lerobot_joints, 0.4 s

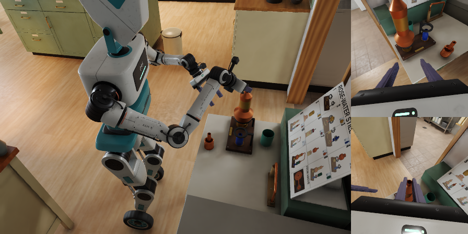R joints 57 0 -45 84 -145 75 10, 610 120 273, 53 52 -66, 70 -71 0, 17. L joints 3 44 -16 130 -141 67 10, 463 192 135, 60 -35 -72, -50 -87 0, 76. Torso joints 389. Base. Camera 473 -871 1050, -16 70 -70, 99 15 -8
{"right_j1.pos": 56.7, "right_j2.pos": -0.4, "right_j3.pos": -44.8, "right_j4.pos": 84.4, "right_j5.pos": -145.2, "right_j6.pos": 75.2, "right_j7.pos": 10.3, "right_grip.pos": 14, "left_j1.pos": 2.6, "left_j2.pos": 44.3, "left_j3.pos": -15.9, "left_j4.pos": 130.3, "left_j5.pos": -140.7, "left_j6.pos": 67.1, "left_j7.pos": 10.2, "left_grip.pos": 60, "t1.pos": 389.1, "forward.pos": 0.0, "left.pos": 0.0, "turn_left.pos": 0.0}

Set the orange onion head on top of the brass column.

{"right_j1.pos": 56.6, "right_j2.pos": -0.4, "right_j3.pos": -44.8, "right_j4.pos": 84.4, "right_j5.pos": -145.2, "right_j6.pos": 75.1, "right_j7.pos": 10.4, "right_grip.pos": 30, "left_j1.pos": 2.6, "left_j2.pos": 44.3, "left_j3.pos": -15.9, "left_j4.pos": 130.3, "left_j5.pos": -140.7, "left_j6.pos": 67.1, "left_j7.pos": 10.3, "left_grip.pos": 60, "t1.pos": 389.0, "forward.pos": 0.0, "left.pos": 0.0, "turn_left.pos": 0.0}
